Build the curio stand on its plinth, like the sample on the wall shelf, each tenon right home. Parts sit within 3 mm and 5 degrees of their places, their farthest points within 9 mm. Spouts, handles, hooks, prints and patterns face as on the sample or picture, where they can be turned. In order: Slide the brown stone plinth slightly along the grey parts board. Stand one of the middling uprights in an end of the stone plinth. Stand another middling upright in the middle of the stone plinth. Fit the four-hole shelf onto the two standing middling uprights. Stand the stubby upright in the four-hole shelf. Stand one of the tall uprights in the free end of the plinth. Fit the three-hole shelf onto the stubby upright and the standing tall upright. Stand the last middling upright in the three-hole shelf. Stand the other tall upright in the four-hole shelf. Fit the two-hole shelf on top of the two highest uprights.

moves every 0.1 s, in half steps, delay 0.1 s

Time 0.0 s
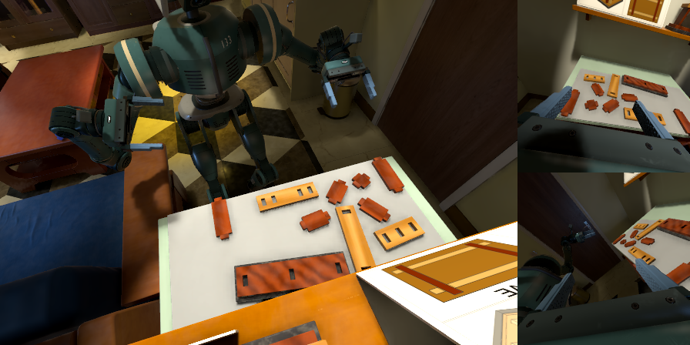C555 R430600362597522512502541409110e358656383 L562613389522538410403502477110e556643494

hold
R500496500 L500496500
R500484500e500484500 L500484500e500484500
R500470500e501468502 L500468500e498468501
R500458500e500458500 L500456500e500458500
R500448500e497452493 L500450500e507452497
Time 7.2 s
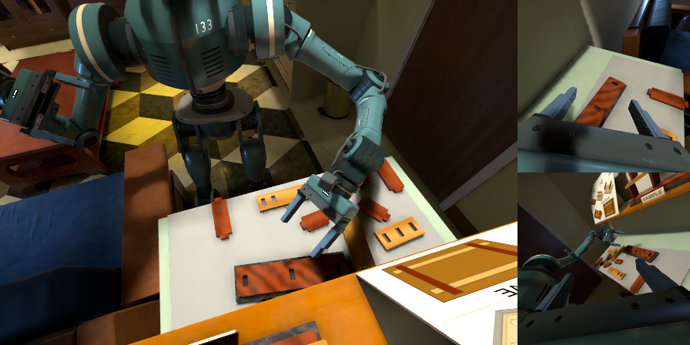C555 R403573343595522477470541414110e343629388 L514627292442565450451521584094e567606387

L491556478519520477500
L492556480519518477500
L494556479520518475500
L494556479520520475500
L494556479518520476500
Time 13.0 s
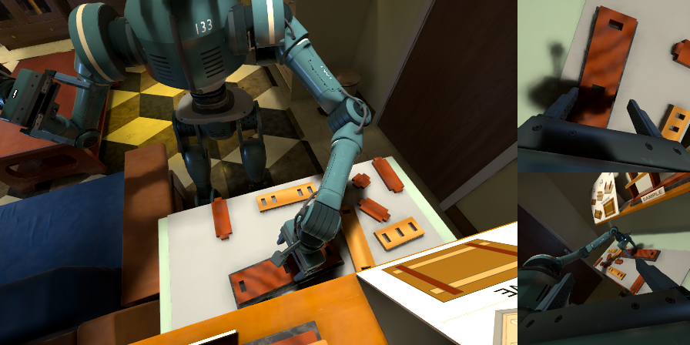C555 R403573343595522477470541414110e343629388 L512657293479598496456495589088e551604364

L525504559521482477500e508502510
L532506560521482477500
L543508565521482477500
L550510566521480477500
L555510569519480477500
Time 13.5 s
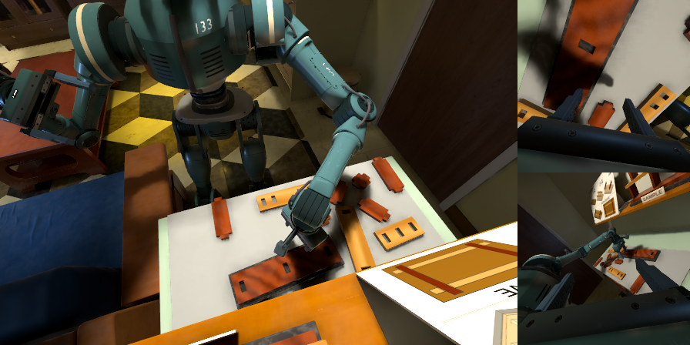C555 R403573343595522477470541414110e343629388 L521658310500599514439489578072e556604369

L557508570517482478500
L561508568517482476500e532482528
L563508568517482476500e535468525
L565508567517480478500e534468525
L562508566515482479500
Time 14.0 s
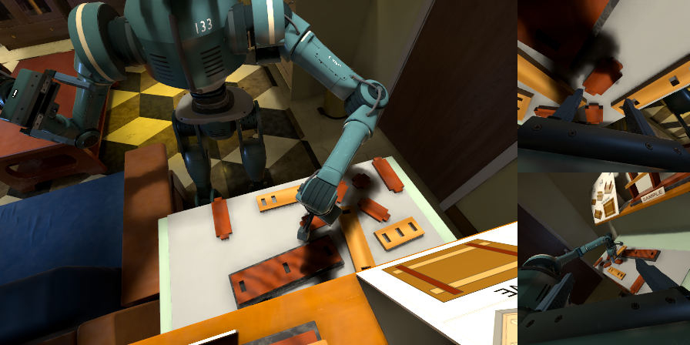C555 R403573343595522477470541414110e343629388 L537660329517593532423492564072e565599377

L559506563514484480500
L555506558512484482500e522486528
L544506545509488486500e517480517
L531502529507492491500
L515500516505496496500
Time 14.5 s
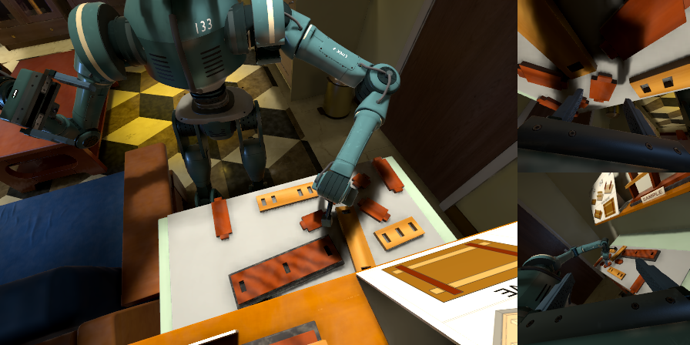C555 R403573343595522477470541414110e343629388 L551662345526585545414499552072e570595383

L504500505
hold
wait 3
L499502498
hold
hold
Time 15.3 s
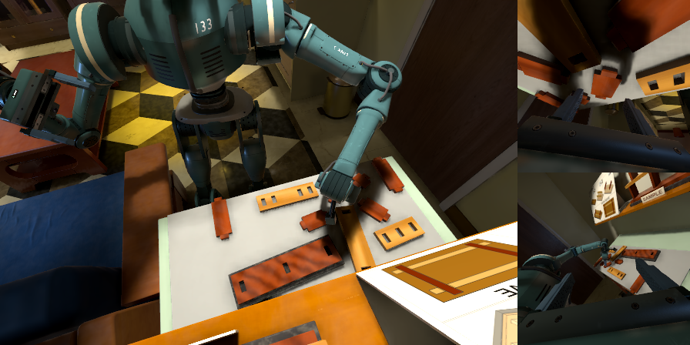C555 R403573343595522477470541414110e343629388 L553662346527584547414499551072e570595383

hold
L500518500499498498500
L499534498
L499536498
L500530500
